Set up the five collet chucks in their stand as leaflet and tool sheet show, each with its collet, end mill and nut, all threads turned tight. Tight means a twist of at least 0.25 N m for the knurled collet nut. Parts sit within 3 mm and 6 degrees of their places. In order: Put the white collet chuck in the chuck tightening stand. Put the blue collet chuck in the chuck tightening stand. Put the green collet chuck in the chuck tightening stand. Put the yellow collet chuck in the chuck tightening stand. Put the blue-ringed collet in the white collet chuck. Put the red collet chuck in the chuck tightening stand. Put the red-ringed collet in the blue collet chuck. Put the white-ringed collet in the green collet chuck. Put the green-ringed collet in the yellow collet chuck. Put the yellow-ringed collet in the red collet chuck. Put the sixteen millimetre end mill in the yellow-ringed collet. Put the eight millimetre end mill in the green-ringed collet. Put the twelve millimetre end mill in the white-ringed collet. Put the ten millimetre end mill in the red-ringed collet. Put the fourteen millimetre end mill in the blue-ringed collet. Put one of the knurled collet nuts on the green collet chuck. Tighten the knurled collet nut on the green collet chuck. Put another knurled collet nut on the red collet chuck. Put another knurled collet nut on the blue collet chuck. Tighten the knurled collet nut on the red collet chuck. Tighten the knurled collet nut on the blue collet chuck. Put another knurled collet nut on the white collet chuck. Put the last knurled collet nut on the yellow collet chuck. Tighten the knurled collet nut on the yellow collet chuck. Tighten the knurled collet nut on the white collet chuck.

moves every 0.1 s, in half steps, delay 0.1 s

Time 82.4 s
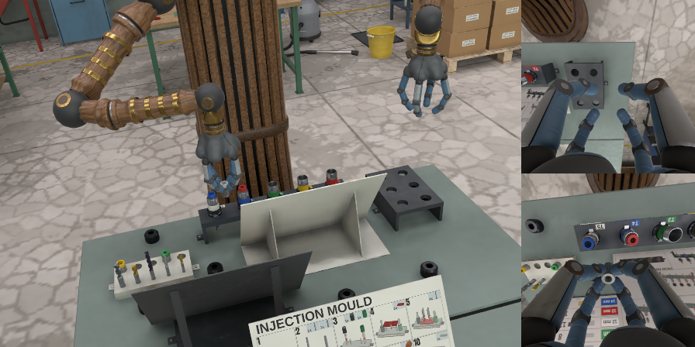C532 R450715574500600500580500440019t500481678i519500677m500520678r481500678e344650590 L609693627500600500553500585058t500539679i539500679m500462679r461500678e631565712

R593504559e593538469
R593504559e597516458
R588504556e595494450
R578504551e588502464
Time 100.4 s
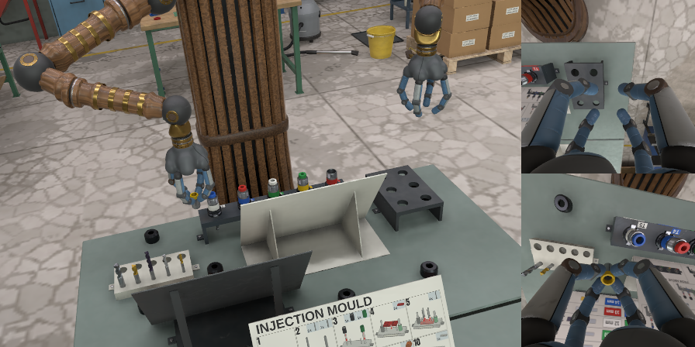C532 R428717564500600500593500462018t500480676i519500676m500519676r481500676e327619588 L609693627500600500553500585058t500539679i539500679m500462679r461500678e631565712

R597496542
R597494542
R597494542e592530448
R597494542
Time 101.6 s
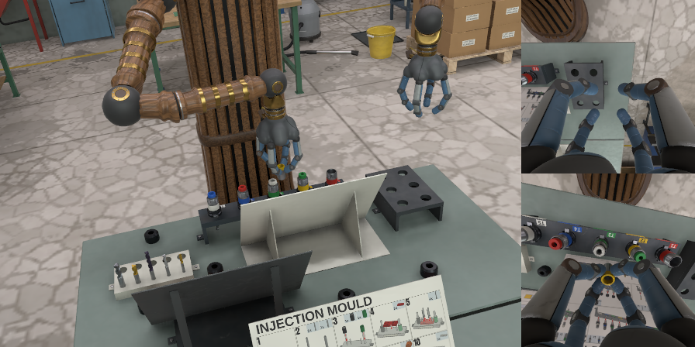C532 R493715590500600500593500462018t500480676i519500676m500519676r481500676e390639563 L609693627500600500553500585058t500539679i539500679m500462679r461500678e631565712

R596494540e612508501
R596494540e609508508
R594496540e606506513
R588500538e599504517
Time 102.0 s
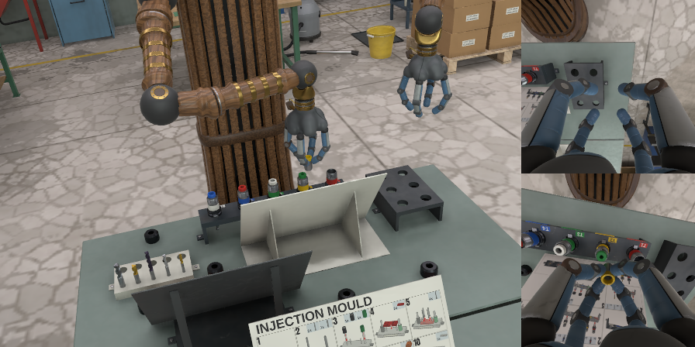C532 R515714598500600500593500462019t500480676i519499676m500519676r481500676e414641562 L609693627500600500553500585058t500539679i539500679m500462679r461500678e631564712

R579504534501500498500e587504520
R553510524
R528514514
R512512505
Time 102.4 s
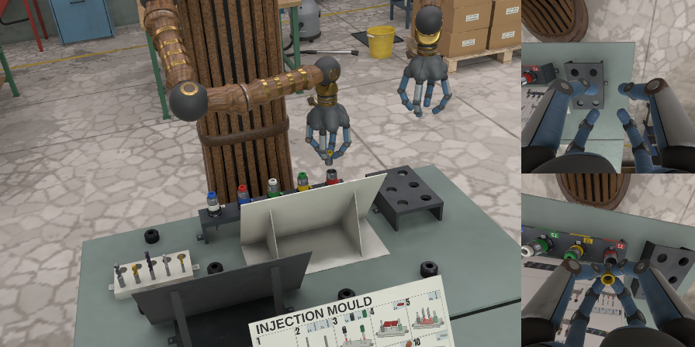C532 R531716605499600501593501462019t500480676i519499676m500519676r481500676e433642566 L609693627500600500553500585058t500539679i539500679m500462679r461500678e631564712

R504506501
R500500502
R499498502
hold
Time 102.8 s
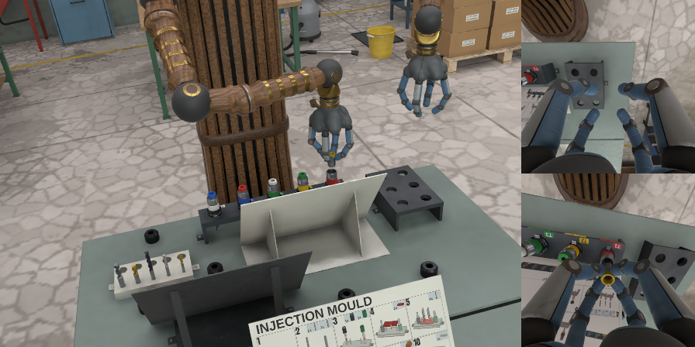C532 R532718605500600501593500462019t500480676i519499676m500519676r481500676e434643567 L609693627500600500553500585058t500539679i539500679m500462679r461500678e631564712

hold
R496498501498500500500
hold
R496506501
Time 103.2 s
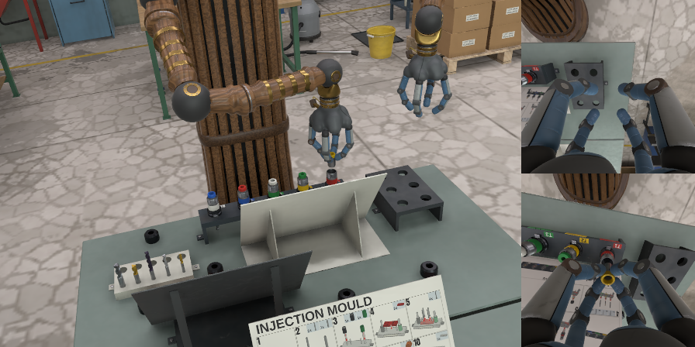C532 R532718605500600500593500462019t500480676i519499676m500519676r481500676e434643567 L609693627500600500553500585058t500539679i539500679m500462679r461500678e631564712

R496522501
R494534501m500472482r529499481
R494536501
R498534500
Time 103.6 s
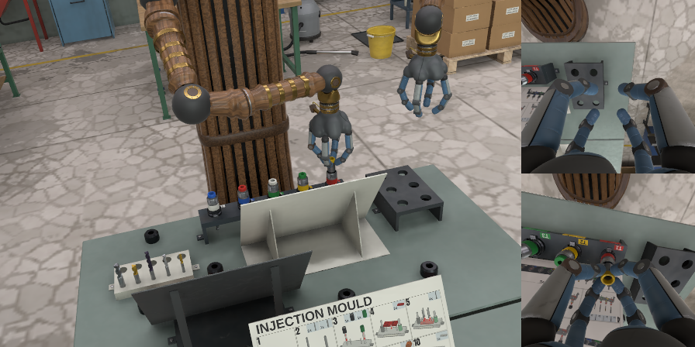C532 R532723605500600500593500462018t500480676i519499676m500518676r481500676e434645568 L609693627500600500553500585058t500539679i539500679m500462679r461500678e631564712

R498530500e506508507
R497522503t500511494i484499491m500485492r516499491e505502503
Rt500501500i499500500m500499500r501500500
Rt500499500i501500500m500501500r499500500
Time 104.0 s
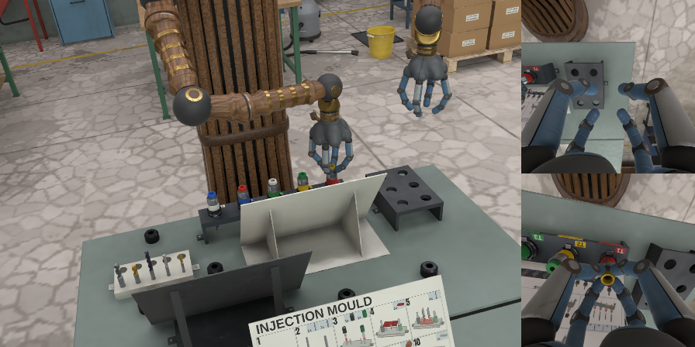C532 R532729605500600500593500462019t500480677i519499676m500518676r480499676e434647570 L609693627500600500553500585058t500539679i539500679m500462679r461500678e631564712

Rt500499499i501500499m500502500r499501499
R496486501t500499499i502500499m500503500r499501499
R493454498t500498499m500502499r498500499
R472438488t500501500i499500500m500499500r501500500
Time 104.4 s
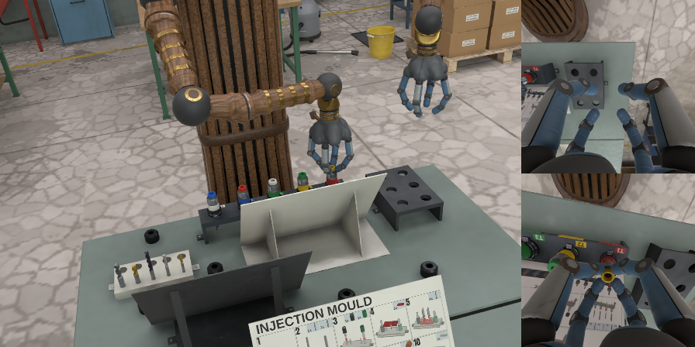C532 R532727605500600500593500462024t500477677i522499676m500521676r478500676e434647569 L609693627500600500553500585058t500539679i539500679m500462679r461500678e631565712

R437444472500502500500t500499501i501500502m500502502r498500502
R413464458t500498502i503500502m500503502r497500502e417482473
R402488452500502502500t500497502i504501502m500504502e404486478
R400504453500504502500r497500501e400492488
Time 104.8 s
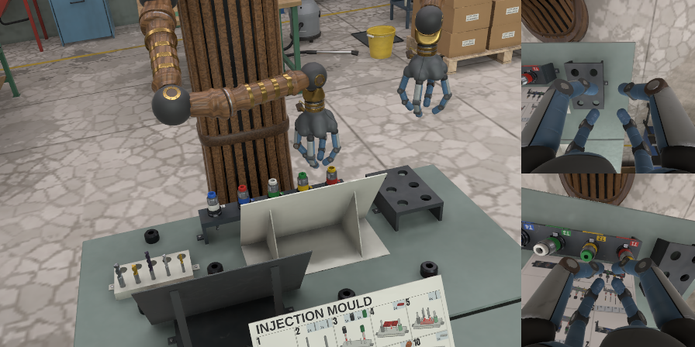C532 R518717598501600499592499461028t500476678i524499677m500523678r476500678e421643564 L609693627500600500553500585058t500539679i539500679m500462679r461500678e631564712

R399508451t500498500m500503501e397492492
R399508451500504502500t500499500i501500501e396490497
R400508453i501500501e398488503
R400508453500502502500e399486508
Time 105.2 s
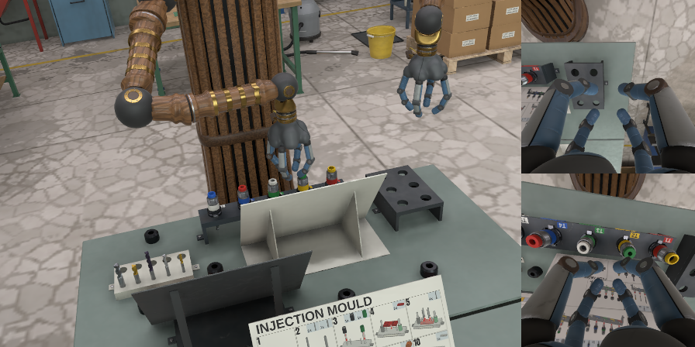C532 R496719587501600500591499459033t500474678i526500678m500526679r474500678e397641563 L609693627500600500553500585058t500539679i539500679m500462679r461500678e631565712

R399508451500504502500e400482512
R399508451e401482518
R399508451500502500500e404476522
R402508452500504500500
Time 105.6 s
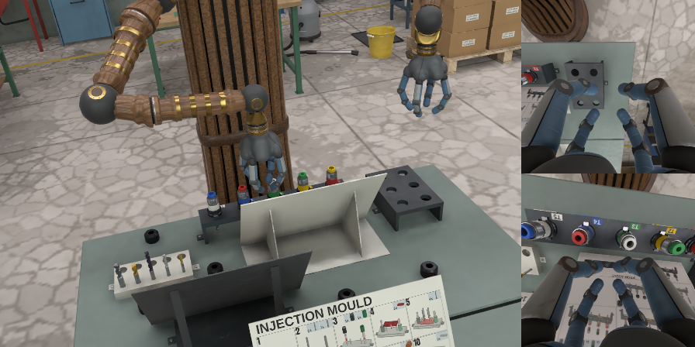C532 R475721576501600500590499457034t500474679i527500679m500527679r474500678e374638566 L609693627500600500553500585058t500539679i539500679m500462679r461500678e631565712

R402508452
R400508453500504502500
R399508451e421470532
R399508451498504500500e426468535
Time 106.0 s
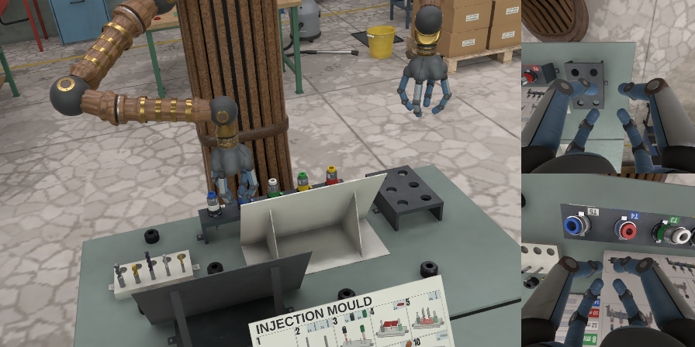C532 R453723565500600500589500455034t500474679i527500679m500527679r474500678e353633573 L609693627500600500553500585058t500539679i539500679m500462679r461500678e631565712

R399508451e431470538
R402506452500502500500e435472539
R402506452500504500500e442474539
R400508453e448476540
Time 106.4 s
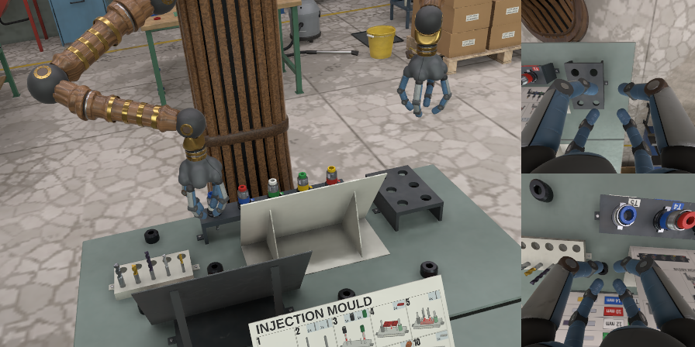C532 R432725554501600500588499453034t500474679i527500679m500527679r474500678e337626582 L609693627500600500553500585058t500539679i539500679m500462679r461500678e631565712

R399508451500502500500e453476536
R399508451500504500500e459480535
R400508453e463482534
R402508452498504500500e468482530
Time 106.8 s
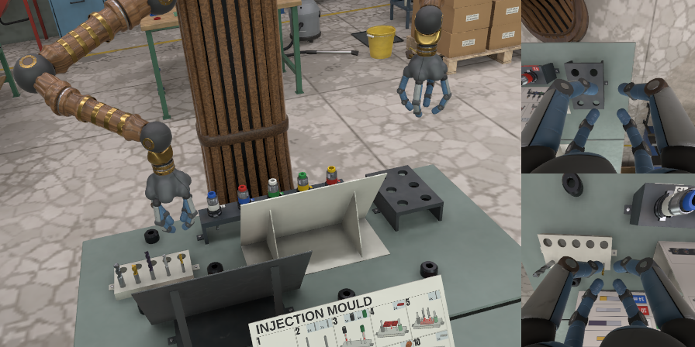C532 R410727544501600500587500451034t500474679i527500679m500527679r474500678e325621591 L609693627500600500553500585058t500539679i539500679m500462679r461500678e631565712

R402508452
R402508452
R399508451499504502500
R404510454e489494513
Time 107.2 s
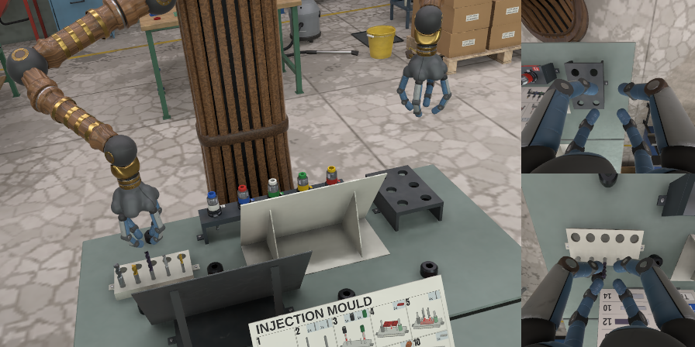C532 R388729533501600500586500449034t500474679i527500679m500527679r474500678e318618598 L609693627500600500553500585058t500539679i539500679m500462679r461500678e631565712

R411512456500504500500e494496508
R428516466e497502505
R454520480
R477516491
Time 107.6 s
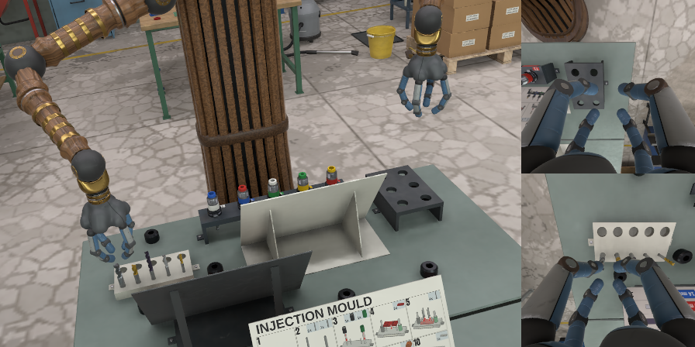C532 R371732524501600501585500447034t500474679i527500679m500527679r474500678e316617601 L609693627500600500553500585058t500539679i539500679m500462679r461500678e631565712

R489508497
R494504500
hold
hold
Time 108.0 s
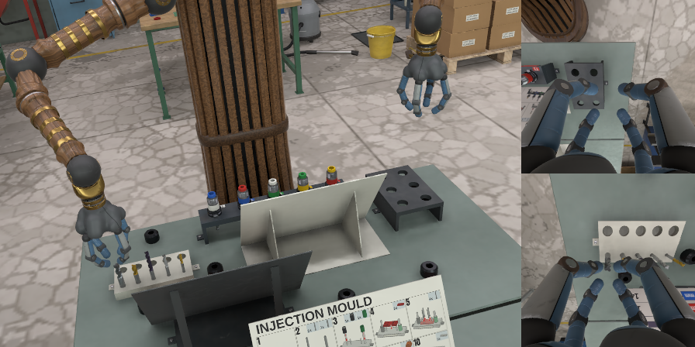C532 R368735523500600501585500447034t500474679i527500679m500527679r474500678e316619602 L609693627500600500553500585058t500539679i539500679m500462679r461500678e631565712

R500498502
hold
R500510500t500501500i499500500m500499500
R500534500t500503498i494500497m500494497r505500498
R500554502t500501500i498500500m500498500r501500501
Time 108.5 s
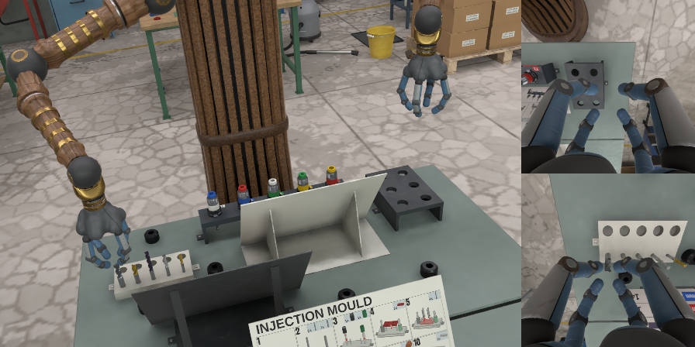C532 R369736522500600500585500447033t500474678i526500679m500526679r474500678e317620601 L609693627500600500553500585058t500539679i539500679m500462679r461500678e631565712

R500562502t500501500i497500499m500497499r502500499e519536493
R500558502t500504498i493500497m500494497r506500497e520532491
R500552502t500503501i497500501m500498501r503500501e519530493
R499536502t500507502i493500502m500493502r507500502
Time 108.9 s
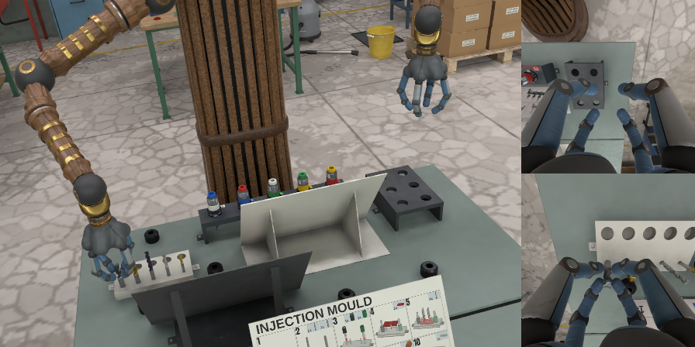C532 R369750522500600501585500447024t500477677i520500677m500521676r479500676e320627600 L609693627500600500553500585058t500539679i539500679m500462679r461500678e631565712

Rt500508501i494500502m500494502r507500502
Rt500505498i492500497m500493497r507500497
R499498502498500500500t500502499i497500499m500498499r502500499
Rt500504498i494500497m500495497r506500497
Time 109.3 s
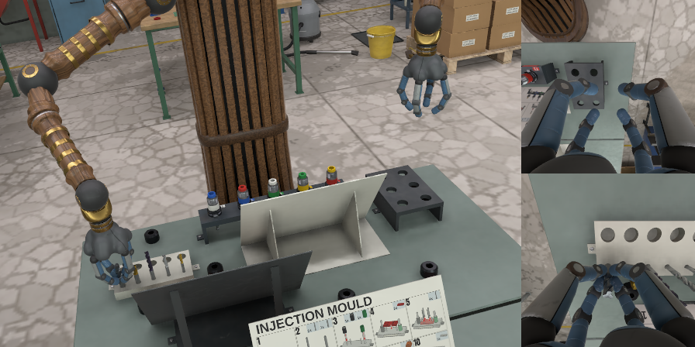C532 R369753522500600500585500447013t500483678i516500679m500516678r484500679e322630600 L609693627500600500553500585058t500539679i539500679m500462679r461500678e631565712

R500498502t500510496i487500493m500488494r514500493
R500494502t500514493i479500488m500480489r521500488
R500488502t500514492i479499487m500480489r521500488
R499470502
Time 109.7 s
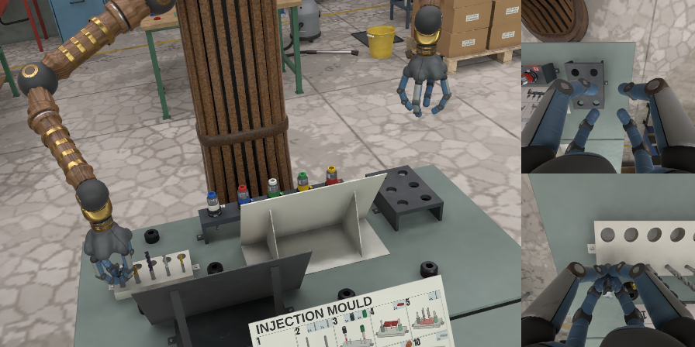C532 R369753522500600500585500447010t500485678i515500678m500515678r485500678e322630600 L609693627500600500553500585058t500539679i539500679m500462679r461500678e631565712

R499442502
R498416500e480452501
R500398502e479442499
R512396507e481440499
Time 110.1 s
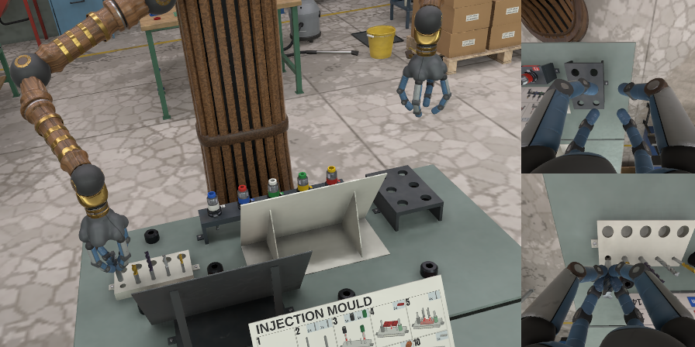C532 R369739522500600499585500447010t500485678i515500678m500515678r485500678e318623601 L609693627500600500553500585058t500539679i539500679m500462679r461500678e631565712

R533404517e487446497
R557426531e498464490
R580450540e508480482
R594474549e517498475
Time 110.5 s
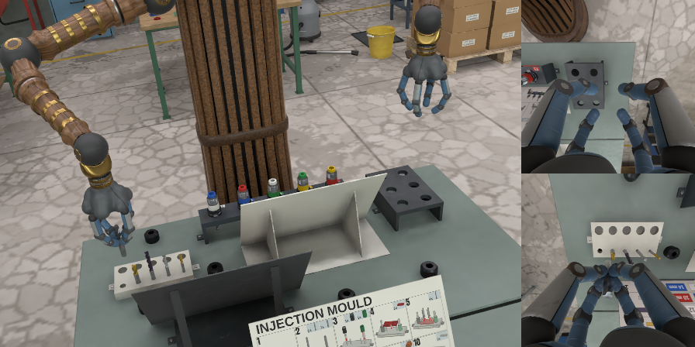C532 R378721527500600499585500447010t500485678i515500678m500515678r485500678e314612602 L609693627500600500553500585058t500539679i539500679m500462679r461500678e631565712

R597482550e523504469
R597486550e527508467
R597488550e532514463
R595488551e537516460
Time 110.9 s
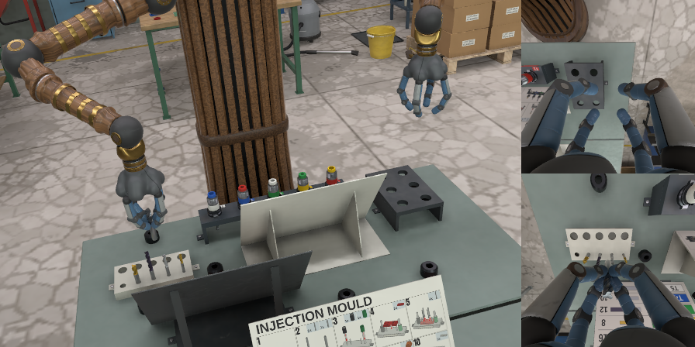C532 R399717537500600499585500447010t500485678i515500678m500515678r485500678e318612596 L609693627500600500553500585058t500539679i539500679m500462679r461500678e631565712

R597486550e537516460
R597488552e545518456
R597488550e550518453
R595486551502500500500e556520451
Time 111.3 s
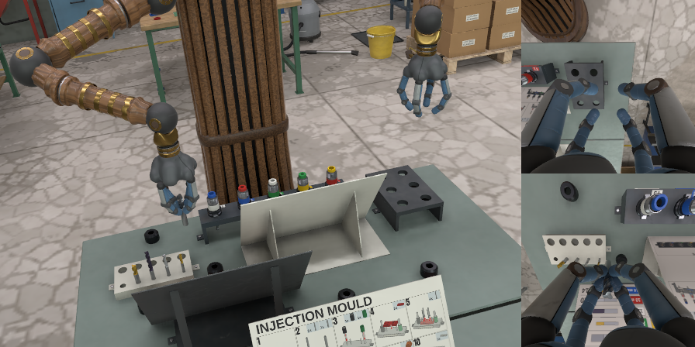C532 R420715548500600499585500447010t500485678i515500678m500515678r485500678e326615588 L609693627500600500553500585058t500539679i539500679m500462679r461500678e631565712

R595486551e562524452
R595488551e569524452
R595488551e573526453
R595488551e579524454
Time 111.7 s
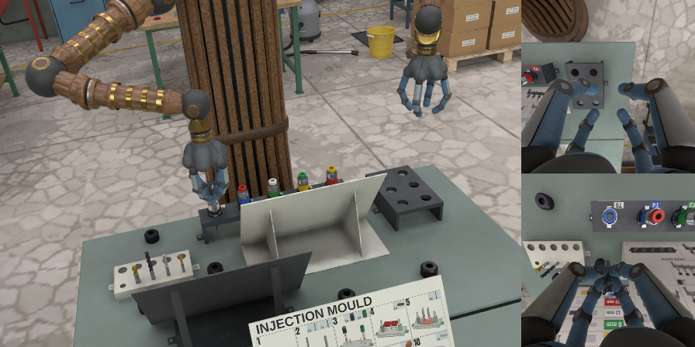C532 R442712559500600500585500447010t500485678i515500678m500515678r485500678e339619577 L609693627500600500553500585058t500539679i539500679m500462679r461500678e631565712

R595486551e584522455
R595486551e590522457
R595488551e593522460
R593488551e597522466
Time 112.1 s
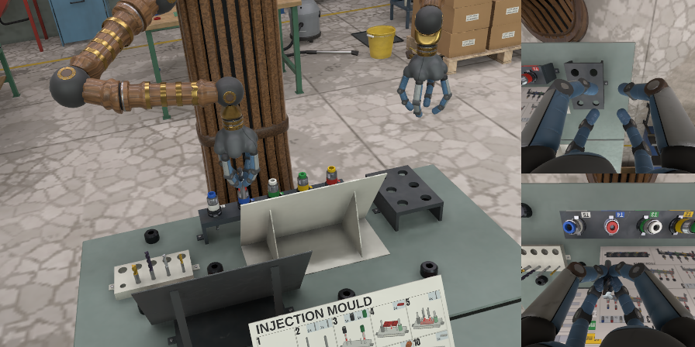C532 R463710569500600500585500447010t500485678i515500678m500515678r485500678e358624567 L609693627500600500553500585058t500539679i539500679m500462679r461500678e631565712

R593488551e602522471
R594486549e605518474
R595486551e608516479
R593486551e608514486
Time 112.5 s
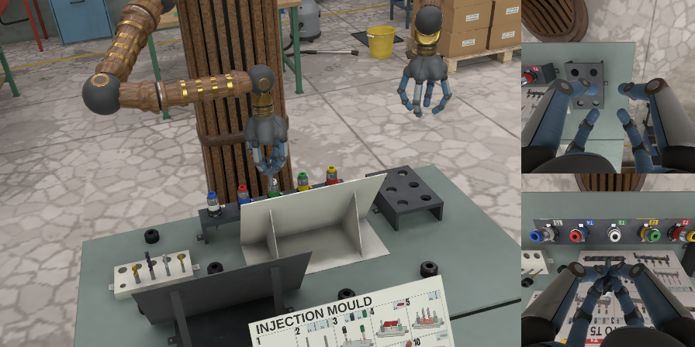C532 R485707580499600500585500447010t500485678i515500678m500515678r485500678e380629560 L609693627500600500553500585058t500539679i539500679m500462679r461500678e631565712

R593488551e609512492
R593488549e610508495
R595486551e612506501
R595486551e611504508
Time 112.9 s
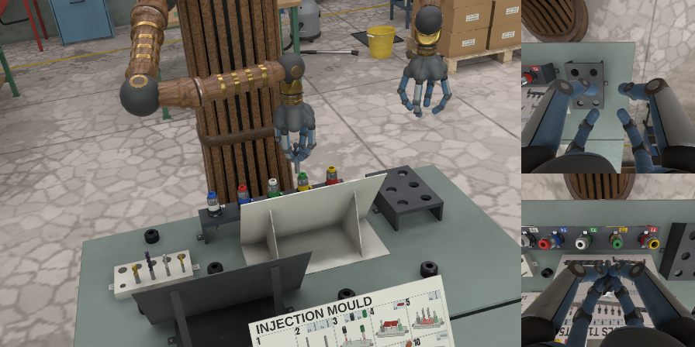C532 R506705590499600500585500447010t500485678i515500678m500515678r485500678e404631558 L609693627500600500553500585058t500539679i539500679m500462679r461500678e631565712

R593486549e608502512
R583488545e596500515
R569490538e580498517
R550490529e557496513
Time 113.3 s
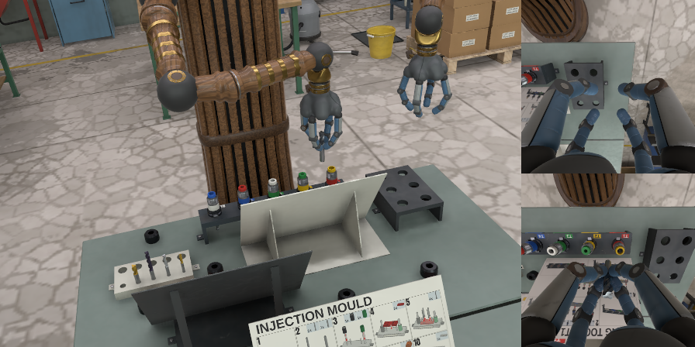C532 R526703600499600500585501447010t500485678i515500678m500515678r485500678e428632560 L609693627500600500553500585058t500539679i539500679m500462679r461500678e631564712

R527494518501500498500
R510496508
R502496501
R498496500
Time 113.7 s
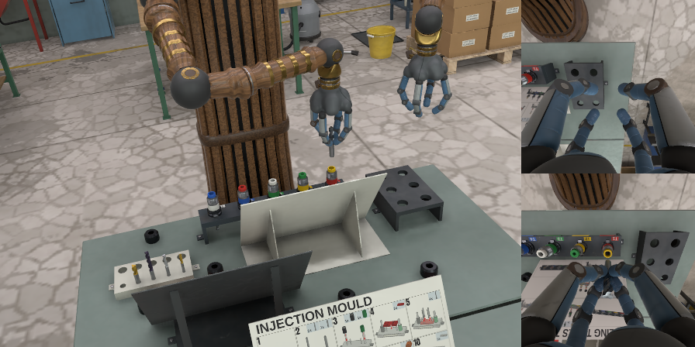C532 R532702604500600500585500447010t500485678i515500678m500515678r485500678e436631562 L609693627500600500553500585058t500539679i539500679m500462679r461500678e631564712

hold
hold
hold
hold
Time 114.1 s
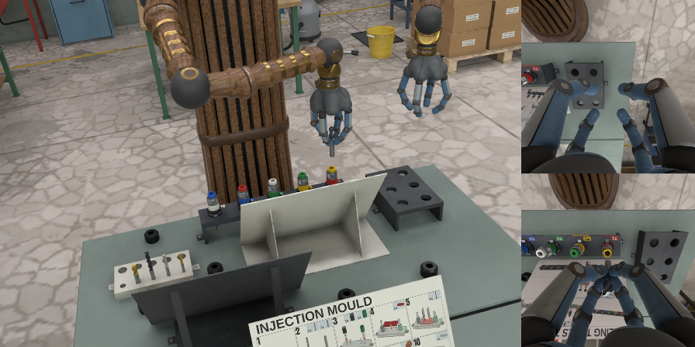C532 R532702603500600500585500447010t500485678i515500678m500515678r485500678e436631562 L609693627500600500553500585058t500539679i539500679m500462679r461500678e631564712

R494498501
hold
R496498501
hold
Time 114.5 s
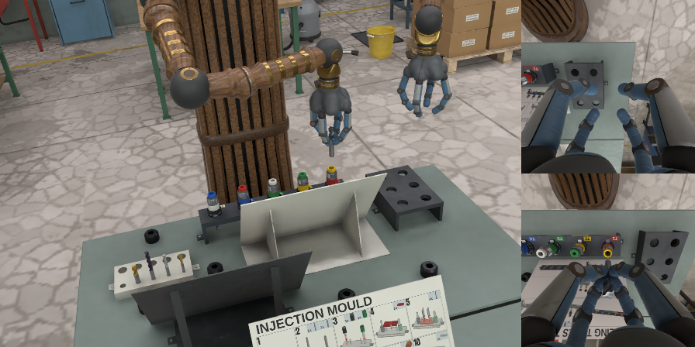C532 R532702603500600500585500447010t500485678i515500678m500515678r485500678e436631562 L609693627500600500553500585058t500539679i539500679m500462679r461500678e631564712

hold
R497520505
R495540505
R496546507i480500488m499482490r520499488
R495540505e502516508
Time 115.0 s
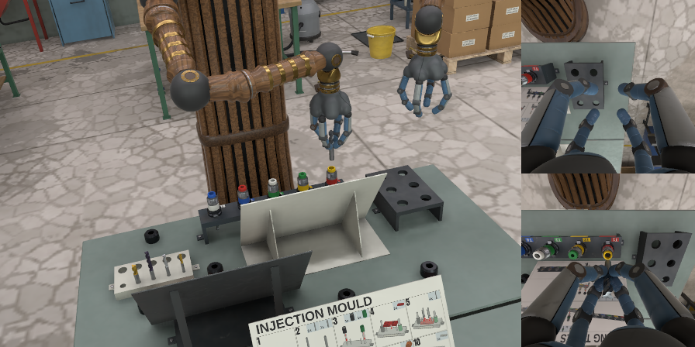C532 R532706604500600500585500447010t500485678i515500678m500515678r485500678e435634563 L609693627500600500553500585058t500539679i539500679m500462679r461500678e631564712

R495530505e503508505
R497518503
R497514503
R499510502
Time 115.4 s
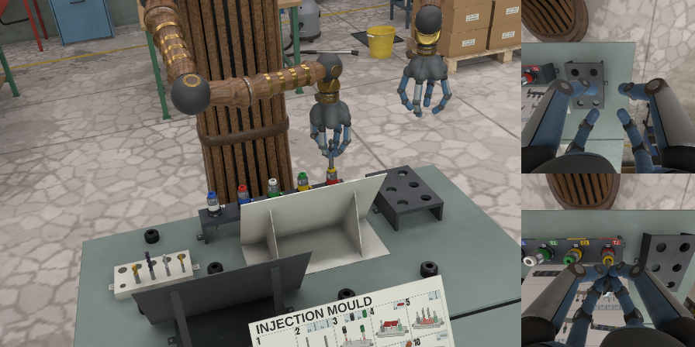C532 R532714604500600500585500447010t500485678i515500678m500515678r485500678e435637564 L609693627500600500553500585058t500539679i539500679m500462679r461500678e631564712

R498506500
R496500501
hold
hold
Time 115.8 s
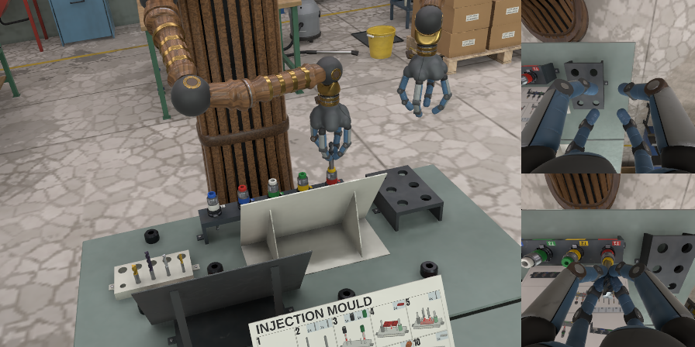C532 R532716604500600500585500447010t500485678i515500678m500515678r485500678e435638565 L609693627500600500553500585058t500539679i539500679m500462679r461500678e631564712

R499510502
R499526502
R497532503
R497530503
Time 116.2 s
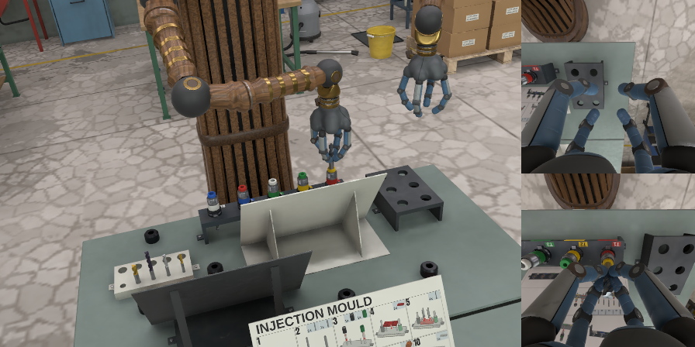C532 R532719605500600500585500447010t500485678i515500678m500515678r485500678e435639565 L609693627500600500553500585058t500539679i539500679m500462679r461500678e631564712

R497528503
R497524503t500510494i485500491m500486492r515499491e505506505
R498514500t500504498i495500497m500495497r505500497
Rt500499500i501500500m500501500r499500500
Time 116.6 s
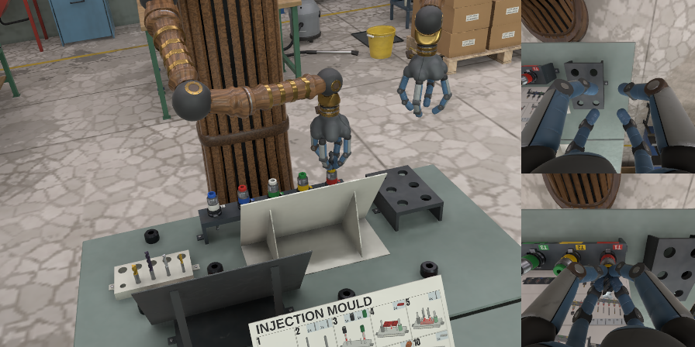C532 R532725605500600500585500447010t500485678i515500678m500515678r485499678e435642567 L609693627500600500553500585058t500539679i539500679m500462679r461500678e631564712

Rt500499500i501500500r499500500
R498500500t500498500i502500500m500502500r498500500
R498470500t500498500i502500500m500502500r498500500
R496436501t500495500i506500500m500506500r494500500
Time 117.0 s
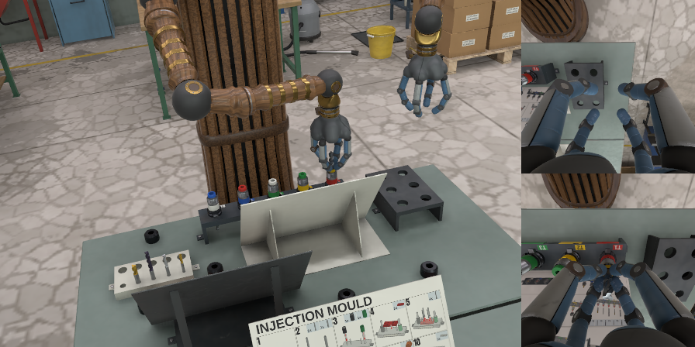C532 R532726605500600500585500447014t500483679i517500679m500517678r483499679e435642567 L609693627500600500553500585058t500539679i539500679m500462679r461500678e631565712

R491410498t500491500i509500500m500509500r491500500e503458481
R482406494t500498500i502500500m500503500r497500500e496452476
R455430476t500499500i501500500m500501500r499501500
R423464457t500502500
